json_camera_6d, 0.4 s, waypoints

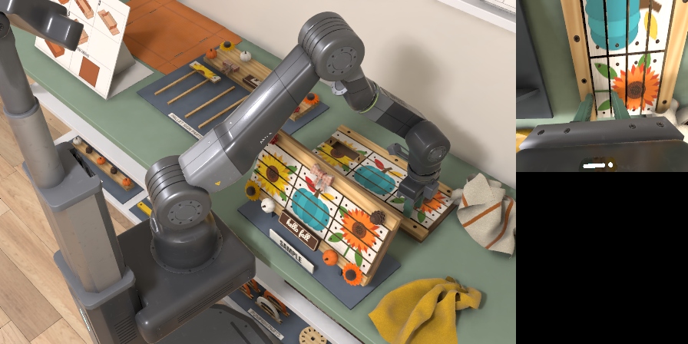R 388 90 1519, 3 68 73, 70 -53 48, 34. Base. Camera 1229, -2 -68 -73
{"arm": {"position": [0.388, 0.090, 1.519], "rotation": [-0.716, -0.495, 0.492, 0.698, -0.535, 0.477], "gripper": 0.034}, "base": [0.000, 0.000, 0.000]}

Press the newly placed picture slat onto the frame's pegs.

{"arm": {"position": [0.388, 0.090, 1.519], "rotation": [-0.716, -0.496, 0.492, 0.698, -0.534, 0.477], "gripper": 0.014}, "base": [0.000, 0.000, 0.000]}
